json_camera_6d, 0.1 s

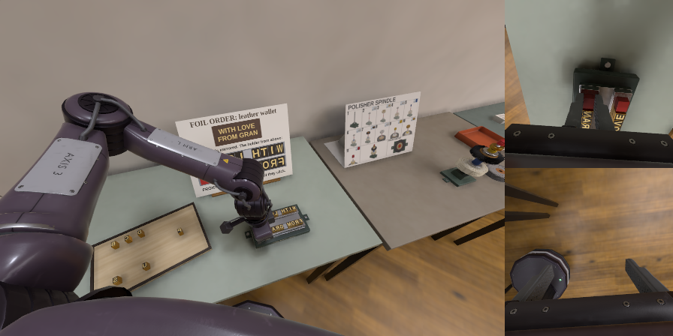R 660 403 402, 0 65 76, 83 43 -37, 110. L 33 209 612, 17 61 78, -30 -72 63, 16. Base. Head 11 49. Camera 655, 0 -66 -75
{"right": {"position": [0.660, 0.403, 0.402], "rotation": [0.562, -0.626, 0.541, 0.827, 0.425, -0.368], "gripper": 0.110}, "left": {"position": [0.033, 0.209, 0.612], "rotation": [-0.938, 0.342, -0.063, -0.304, -0.717, 0.627], "gripper": 0.016}, "base": [0.000, 0.000, 0.000], "head": [0.199, 0.850]}

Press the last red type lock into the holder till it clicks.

{"right": {"position": [0.660, 0.403, 0.402], "rotation": [0.562, -0.626, 0.541, 0.827, 0.425, -0.368], "gripper": 0.110}, "left": {"position": [0.034, 0.207, 0.610], "rotation": [-0.938, 0.341, -0.062, -0.303, -0.721, 0.623], "gripper": 0.031}, "base": [0.000, 0.000, 0.000], "head": [0.196, 0.850]}
